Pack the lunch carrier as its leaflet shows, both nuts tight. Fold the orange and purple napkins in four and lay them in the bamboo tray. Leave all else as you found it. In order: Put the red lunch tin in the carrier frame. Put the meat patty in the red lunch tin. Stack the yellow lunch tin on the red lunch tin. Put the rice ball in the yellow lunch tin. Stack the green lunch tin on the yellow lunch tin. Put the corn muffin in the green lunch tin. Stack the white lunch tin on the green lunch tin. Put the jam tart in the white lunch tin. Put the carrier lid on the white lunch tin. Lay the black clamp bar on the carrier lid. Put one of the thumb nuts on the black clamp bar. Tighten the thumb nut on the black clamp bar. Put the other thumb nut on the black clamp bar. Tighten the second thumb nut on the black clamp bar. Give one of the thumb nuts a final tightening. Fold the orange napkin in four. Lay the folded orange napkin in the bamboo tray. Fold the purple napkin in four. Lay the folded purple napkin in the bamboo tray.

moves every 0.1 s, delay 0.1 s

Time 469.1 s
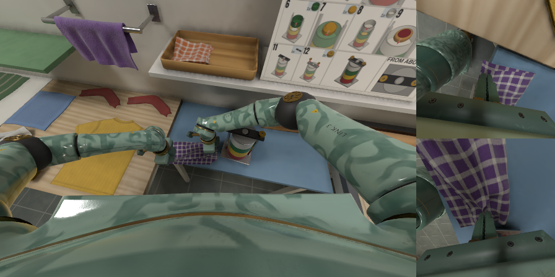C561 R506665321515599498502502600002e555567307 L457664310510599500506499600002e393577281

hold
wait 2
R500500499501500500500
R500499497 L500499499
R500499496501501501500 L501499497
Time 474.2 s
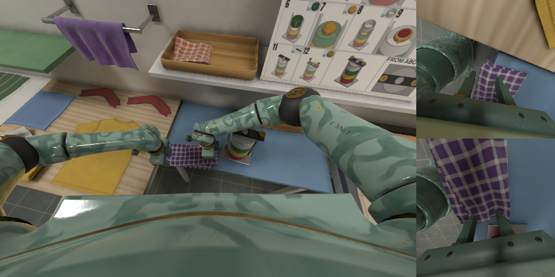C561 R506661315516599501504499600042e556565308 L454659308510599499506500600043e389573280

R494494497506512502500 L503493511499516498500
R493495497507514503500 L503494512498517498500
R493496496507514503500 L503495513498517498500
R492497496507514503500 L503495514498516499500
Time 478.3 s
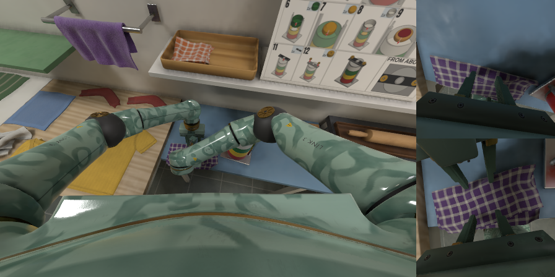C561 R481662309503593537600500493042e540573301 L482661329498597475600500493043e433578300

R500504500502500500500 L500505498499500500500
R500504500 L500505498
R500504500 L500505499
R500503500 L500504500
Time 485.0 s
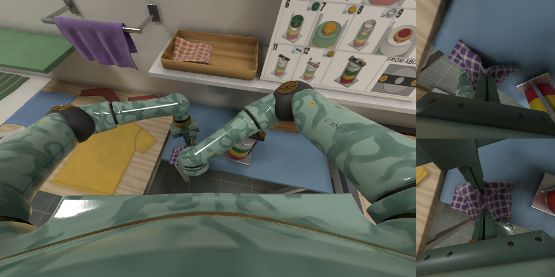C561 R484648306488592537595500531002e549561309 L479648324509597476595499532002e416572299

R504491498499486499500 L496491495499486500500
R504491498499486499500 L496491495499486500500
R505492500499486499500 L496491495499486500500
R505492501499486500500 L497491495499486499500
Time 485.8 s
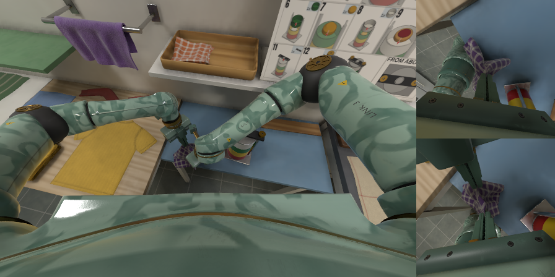C561 R489639306475593526571500570002e559550313 L475640320520596480570500571002e404568296

R505491503499486499500e506483502 L498491496499486499500
R505491503499486498500 L498491496499487499500
R504491503499486498500 L499491496499487499500
R504491503498486498500 L499491496499486498500
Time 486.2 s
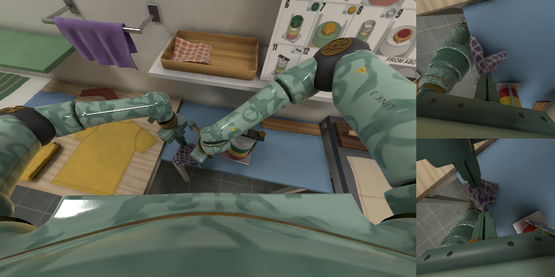C561 R491636308472594519554500584002e562543314 L475636318526595484554500584002e399566293

R504491503498486498500 L500491495499486498500
R504491504499486498500 L500492494499486498500
R504492504499486498500 L500491495499486498500
R504492504499487498500e497481500 L500491495499487498500
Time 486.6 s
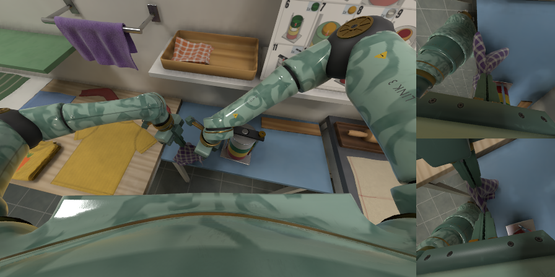C561 R492632309471595511537500593002e564535314 L475632316531594488537499593002e394564291

R503492503499488498500 L500492496499488498500e492495496
R503494502500491498500 L500494497499491498500
R502496501500494498500 L500496498500495499500
L500499498500497500500
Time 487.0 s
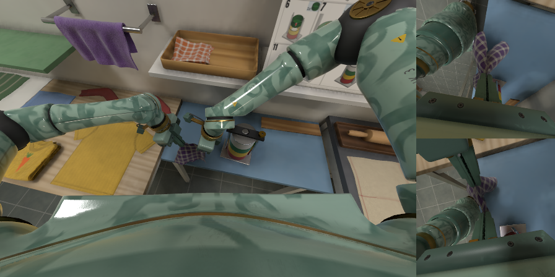C561 R494629311473596505519500598002e563528314 L475629315536593493519500598002e391562288

hold
R501500500500500500500
hold
hold
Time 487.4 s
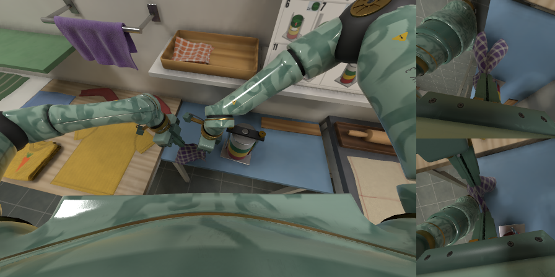C561 R494629311473596505518500598002e562527314 L475629315536593494517500599002e390562288

hold
hold
hold
hold
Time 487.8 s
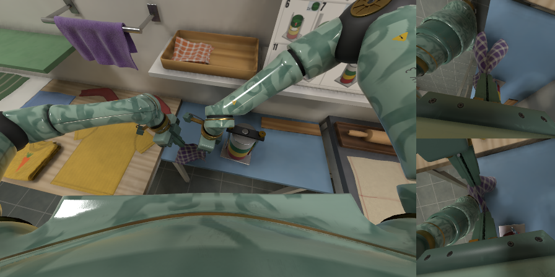C561 R494629311473596505518500598002e562527314 L475629315536593494517500599002e390562288

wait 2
R500498499 L500498499
R500495499e504500500 L500495499e500497499
R501491500e508500499 L500491500e501492498
R501486500e508496498 L500486500e501487497
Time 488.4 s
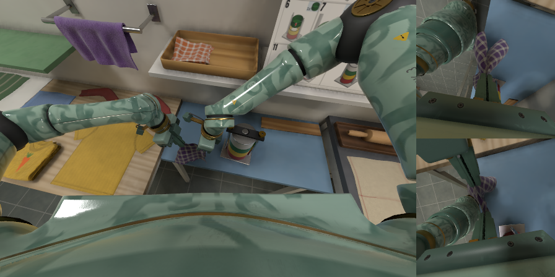C561 R494628311473596505518500598002e563528314 L475628314536593494517500599002e390562288

R501482500e507491497 L500482500e501483497
R500478500e507488497 L500478500e501480497
R500475500e507484496 L500474499e500477498
R500474499e506483497 L500474499e500477498
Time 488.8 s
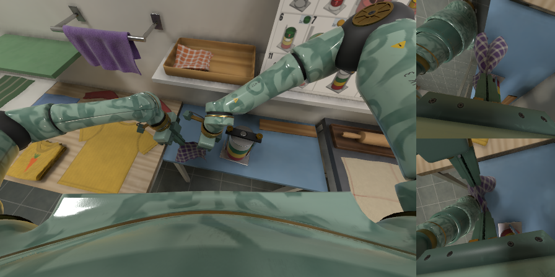C561 R494628313473596505518500598002e566532314 L475628317536593494517500599002e391563289

R501478499e505484497 L499478500e500479498
R501480500e503485497 L499480500e501481498
R501480500e503484497 L500480499e501481498
R500481499e502484497 L500481499e501481498
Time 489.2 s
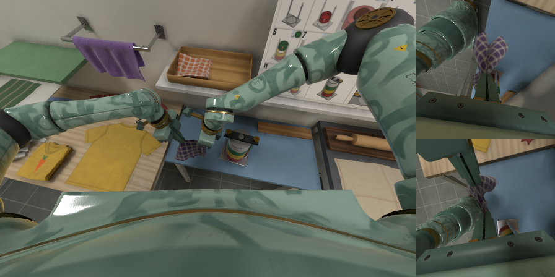C561 R494627314473596505518500598002e569533315 L475627318536593494517500599002e391562289

R500480499e502484498 L500480500e501481498
R500480500e502484498 L500480500e501481498
R501480500e502483498 L500479500e500480498
R501480500e502484498 L500480500e500480499
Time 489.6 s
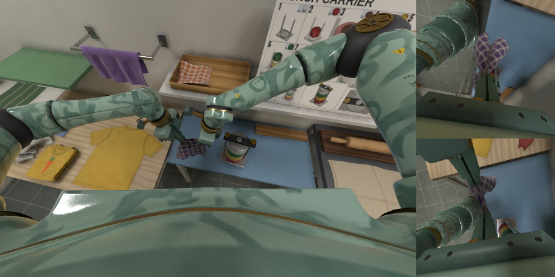C561 R494627316473596505518500598002e570534315 L475627319536593494517500599002e391562290

R500481499e502485498 L500481499e500481499
R500482499e502485498 L500482499e500482498
R501480500e502484498 L499480500e501481498
R501478500e502482498 L499477500e500479499
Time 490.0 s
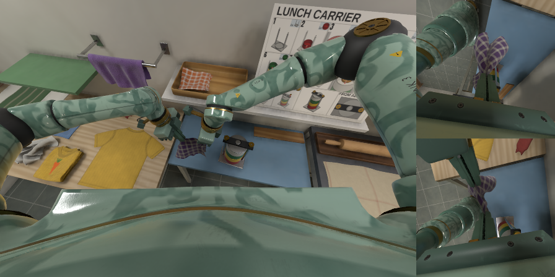C561 R494627317473596505518500598002e571537315 L475627320536593494517500599002e391563290

R500480499e502483499 L500479499e500480499
R500481499e501484499 L500481499e501481499
R501479500e502483499 L500480500e501480499
R501478500e503482499 L500478500e500479499
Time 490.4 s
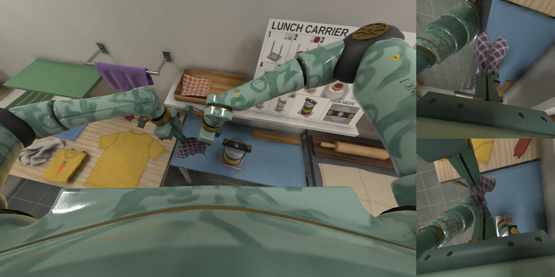C561 R494627317473596505518500598002e571538315 L475627321536593494517500599002e392563290

R500480499e502484499 L500479500e500480499
R500480499e502485499 L499480500e500480499
R501479500e503484499 L499480499e500480499
R501482500e502486499 L500482499e500482499
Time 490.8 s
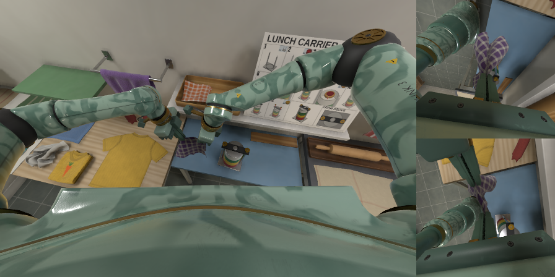C561 R494627318473596505518500598002e572540315 L475627321536593494517500599002e392564290

R500487499e501490499 L500486500e501485499
R500491499e502495499 L500490500e501490499
R501495500e502500499 Le501496499
hold
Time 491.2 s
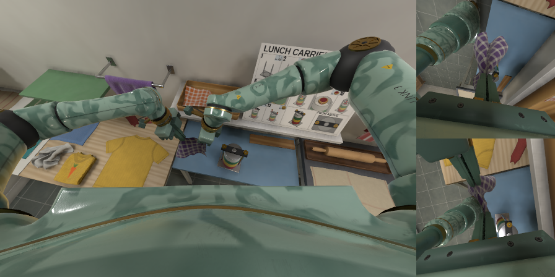C561 R494629318473596505518500598002e573543314 L475629322536593494517500599002e392564290

hold
hold
hold
hold
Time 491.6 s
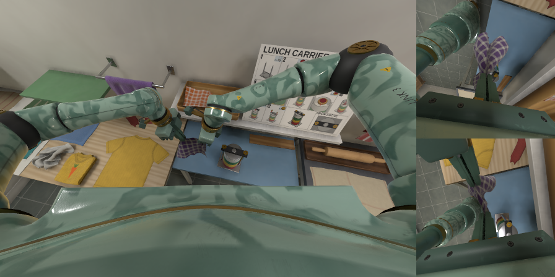C561 R494629318473596505518500598002e574544314 L475629322536593494517500599002e392565290

hold
L499499500500500500528
hold
hold
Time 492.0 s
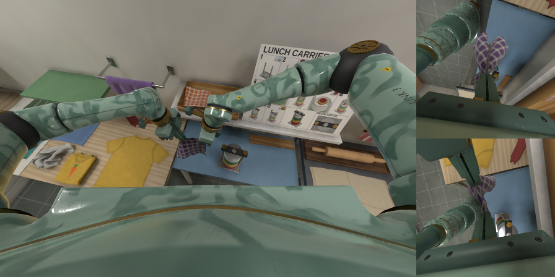C561 R494629318473596505518500598002e574544314 L475629322536593494517500599002e392565290

hold
hold
R501497499499502500500 L499498499500500499500
R503494499499504500500 L497497499500499498500
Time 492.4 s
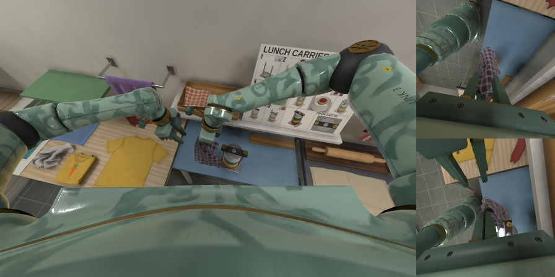C561 R494629318473596504518501598002e574544314 L474629322536593494517500599030e392565290

R505490499498505500500 L494496499500499496500
R505488499498507501500 L492496500500499495500
R505489499497509501500 L492496500500499495500
R506489499496511500500 L492496499500498495500
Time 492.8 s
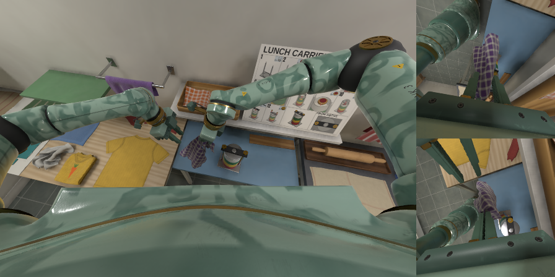C561 R496625318473596504528503596002e577543314 L472628322542591495515499599030e389565287

R506489498496513500500 L493497499499498493500
R505489498495515501500 L493498499499497491500
R504490499495515500500 L494500499499496489500
R504490499495515500500 L495500498499496488500
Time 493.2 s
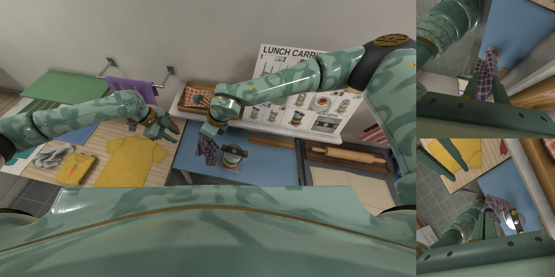C561 R498620317473596503547510588002e580541313 L468627321553585495511498599030e384565281

R505489499495516500500 L494501498499495488500
R505490499495516500500 L494501499499495488500
R504490499495515500500 L495501498498495488500
R505490499495515500500 L496502498498495488500
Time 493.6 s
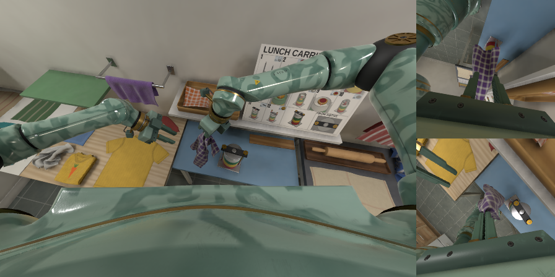C561 R500616317474597502567516573002e583541313 L466627321568574498504499600030e379566273

R505489499496515500500 L497502498499496489500
R505490499496515500500 L498501497500496489500
R504492499495515500500 L498501498501494488500
R503494499495516500500 L499502499501494488500
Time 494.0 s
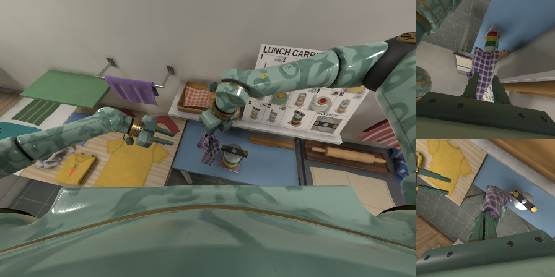C561 R502611317474597502582521554002e586540312 L464628320579561503497500600030e377569267

R502496499495516500500 L500501498502494489500
R502496500496515500500 L501501498502494489500
R502496500496515500500 L501501498502494489500
R502496500495516500500 L501501498502494489500
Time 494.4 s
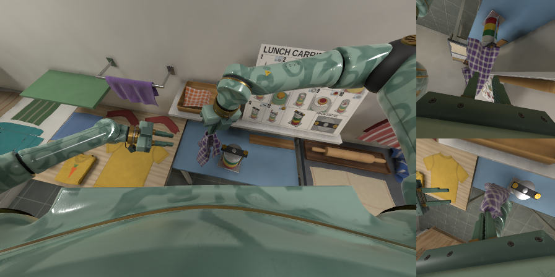C561 R503610317475597501591523534002e588541311 L464629320587548511488499599030e376573260

R503496500495516500500 L501502498502494489500
R503497499496515500500 L501502499502494489500
R502496499496515500500 L501501498502494489500e510521478
R502496500495515499500 L500501498503493489500
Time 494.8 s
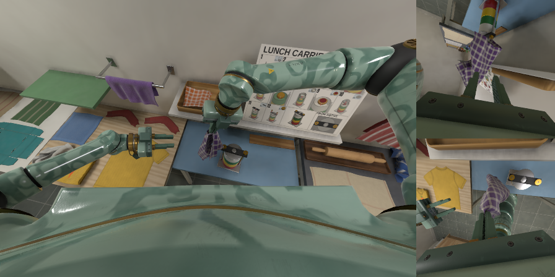C561 R504608317475597501597525506002e589542310 L464630319593530522478499597030e378580253

R503496500495516499500 L500502498503493489500e515523476
R502496500496515500500 L500502498502494490500e517523478
R502497499497511500500 L501501498501496492500
R501498499498508500500 L501500499501497494500e512512489
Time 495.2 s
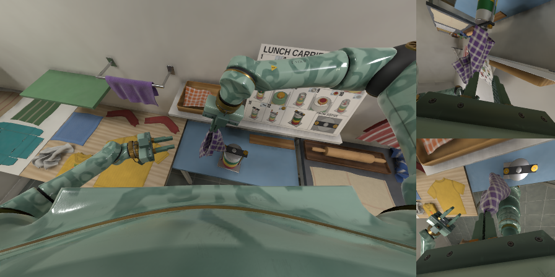C561 R505606317476597500596524485002e590543310 L464631318594516531469499595030e385590242

L500500500
R500500500
hold
hold
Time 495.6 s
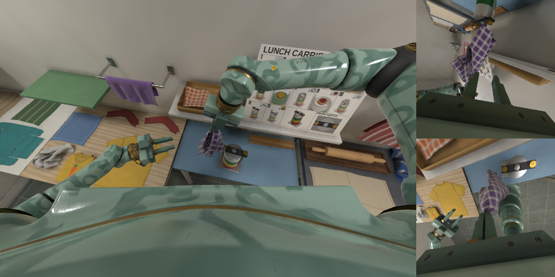C561 R505606317476597500595523477002e590543310 L464631318594511533466500594030e388593239

hold
hold
hold
hold
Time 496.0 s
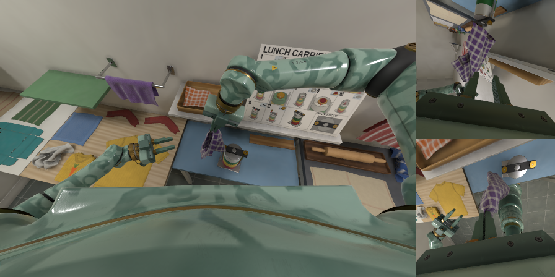C561 R505606317476597500595523477002e590543310 L464631318594511533467500594030e388593239

hold
hold
hold
hold
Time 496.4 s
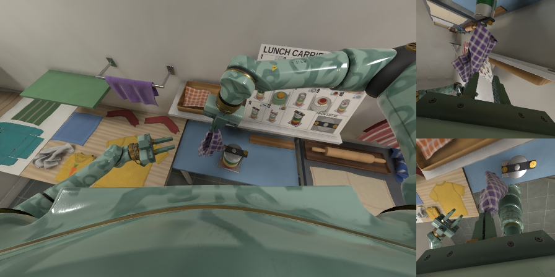C561 R505606317476597500595523478002e590543310 L464631318594511533467500594030e388593239

hold
hold
hold
hold
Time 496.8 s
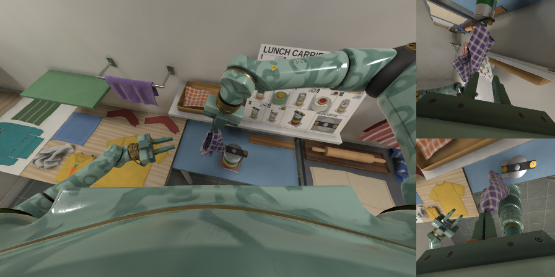C561 R505606317476597500595523478002e590543310 L464631318594511533467500594030e388593239

hold
hold
hold
hold
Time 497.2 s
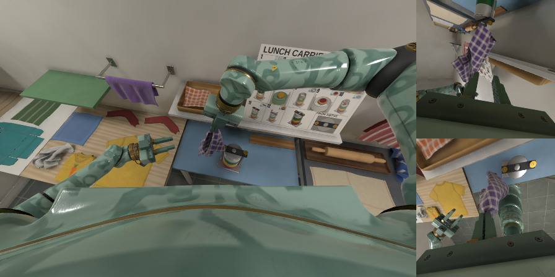C561 R505606317476597500595523478002e590543310 L464631318594511533467500594030e388593239

hold
hold
hold
hold
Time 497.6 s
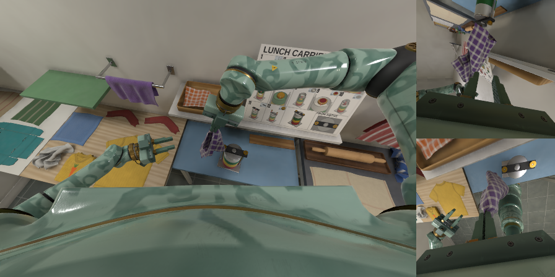C561 R505606317476597500595523478002e590543310 L464631318594511533467500594030e388593239

hold
hold
hold
hold
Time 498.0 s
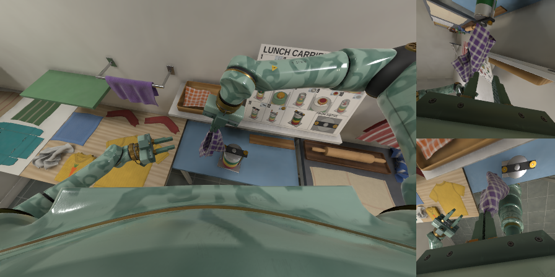C561 R505606317476597500595523478002e590543310 L464631318594511533467500594030e388593239

hold
hold
hold
hold
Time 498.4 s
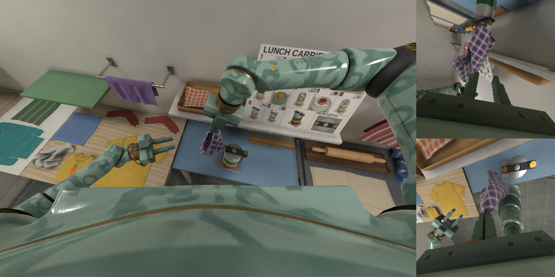C561 R505606317476597500595523478002e590543310 L464631318594511533467500594030e388593239

hold
hold
hold
hold
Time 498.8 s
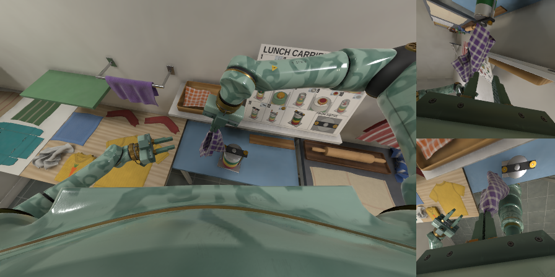C561 R505606317476597500595523478002e590543310 L464631318594511533467500594030e388593239

hold
hold
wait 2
R501499500500501500500 L503498499500500500494
R501499501500503500500 L506496498499499501500e501501496
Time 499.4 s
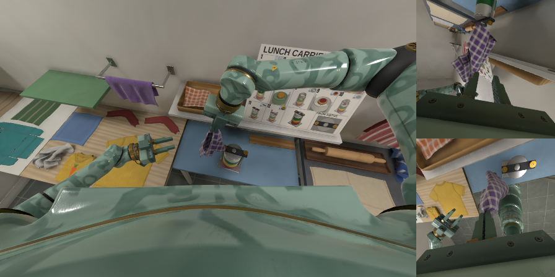C561 R505606317476597500595523478002e590543310 L464631318594511533467500594030e388593239

R500500502500504500500 L509494498498499502500e502502495
R500500502500504500500 L512493498497499502500e502502495
R501499502500504500500 L512493498497499503500e501501497
R501499503500505500500 L512492498497499503500
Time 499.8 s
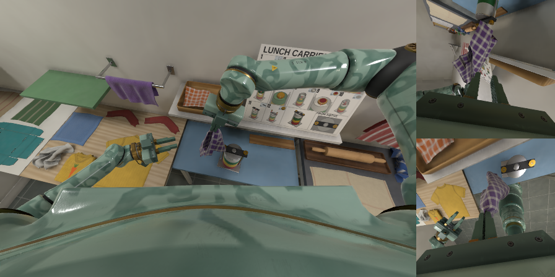C561 R505606318476597500594523473002e590543310 L467629317593513534466501594024e388593238

R500500503500505500500 L512492498497499502500
R500500503500504500500 L513492497498499502500
R500500502500504500500 L513492497498499503500
R501500502500505500500 L512492497497499503500
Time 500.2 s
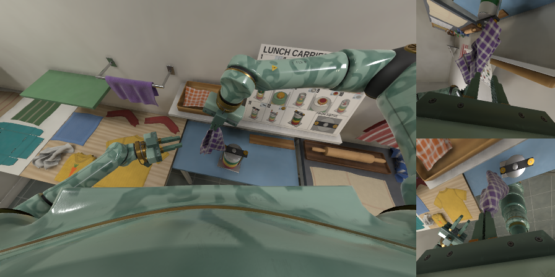C561 R506606319476597502591523467002e590544310 L473626317592518535464504593024e387592239

R501499502500505500500 L512492498497499503500
R501499503500504500500 L512493498497499503500
R500500503500504500500 L512494498497499502500
R500500502500505500500 L512495498497499502500
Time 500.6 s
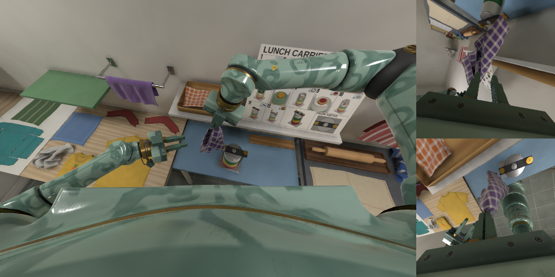C561 R506606320476597504589523461002e590544310 L479622316590524536462506592024e384589243

R501500502500505500500 L512496500498500502500
R501500502500504500500 L510498501
R501500503500504500500 L509500502
R500499503500505500500 L508501502
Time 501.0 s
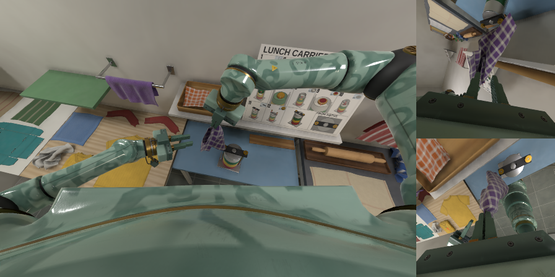C561 R506606321477597505586523455002e590544310 L484620316589528535461508592024e383586250

R500499502500505500500 L508502502e502500510
R500500502500504500500 L507502503e502500510
R501500502500503500500 L505501502e503501506
R501499501500503500500 L504501501e503501503
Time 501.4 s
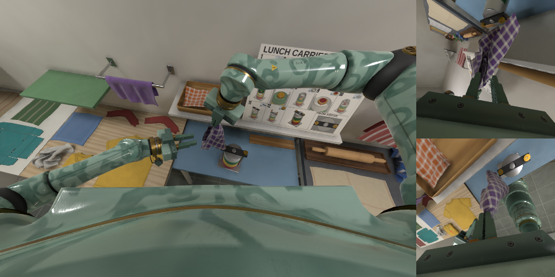C561 R506606323477597507582523448002e590545310 L488621317589528535461509592024e384587253

R500499500 Le502501502
L501500500
hold
hold
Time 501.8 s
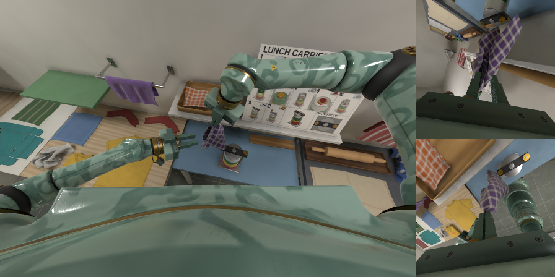C561 R506606323477597507581523446002e590545310 L489622318589528535461509592024e385587254

hold
hold
hold
hold
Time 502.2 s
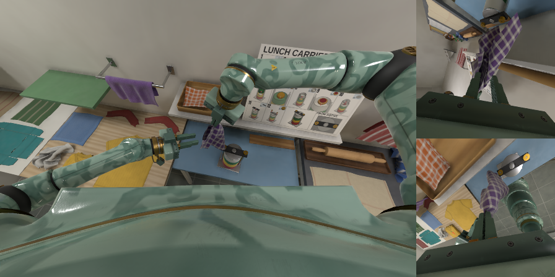C561 R506606323477597507581523446002e590545310 L489622318589528535461509592024e385587254

hold
hold
hold
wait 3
L502500500500499500493
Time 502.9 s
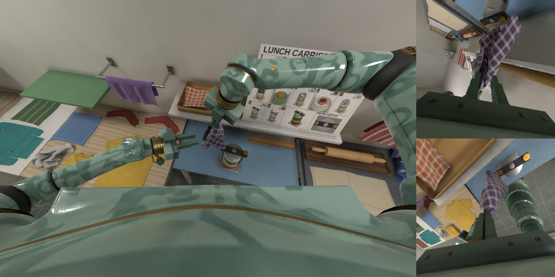C561 R506606323477597507581523446002e590545310 L489622318589528535461509592024e385587254

L504501501
L506502502500500500500
L507503501
L508503502
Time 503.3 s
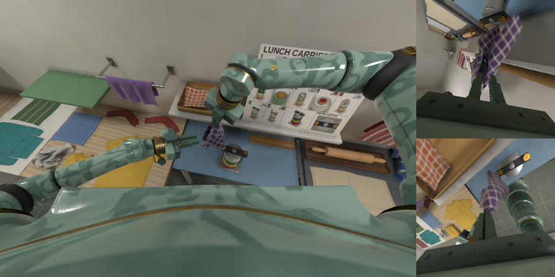C561 R506606323477597507581523446002e590545310 L491622318589528536461509592017e386588256

L508503503
L507503502
L507502501
L506502502
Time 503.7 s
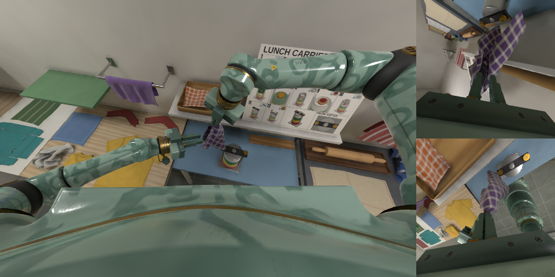C561 R506606323477597507581523446002e590545310 L494624319589528535461508592017e388590258

L506502502
L506502502
L506502502
L506502502
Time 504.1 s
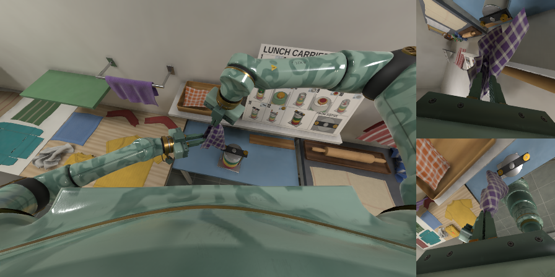C561 R506606323477597507581523446002e590545310 L497625320589528536461509592017e391591260

L506501502
L505501501
L503501501
hold
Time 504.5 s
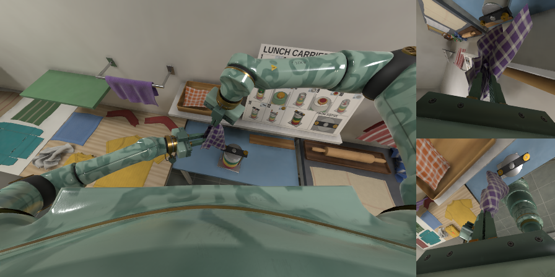C561 R506606323477597507581523446002e590545310 L500625321589528536461508592017e392592261

hold
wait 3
L501500499500500500493
hold
L500500500500500500496
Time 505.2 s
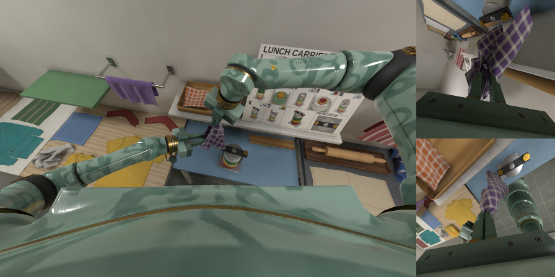C561 R506606323477597507581523446002e590545310 L500626321589528536461509592010e393592262

hold
L500499500500500500497
hold
hold
